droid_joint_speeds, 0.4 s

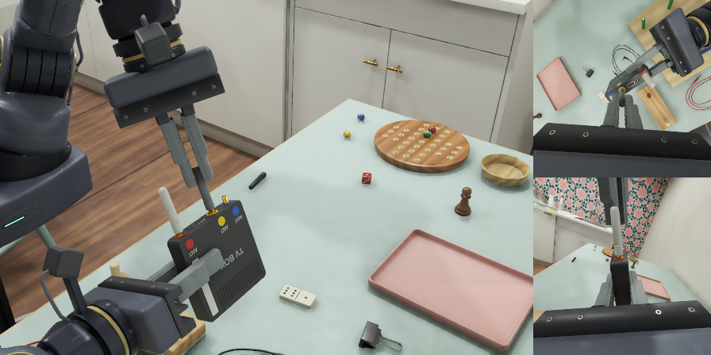R joints 1 81 31 32 39 79 55, 646 100 170, -16 99 -3, 90 16 40, 20. L joints -18 32 3 70 -33 65 -5, 605 132 251, 40 4 -92, -48 -84 -24, 8. Torso joints 490. Camera 1053 -190 606, -61 57 -55, 69 73 0

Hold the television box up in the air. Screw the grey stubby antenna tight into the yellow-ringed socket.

[0.00, 0.00, 0.00, 0.00, 0.00, 0.00, 0.00, 1.00, 0.20, 0.02, 0.34, 0.00, -0.21, 0.07, -1.97, 1.00, 0.000]
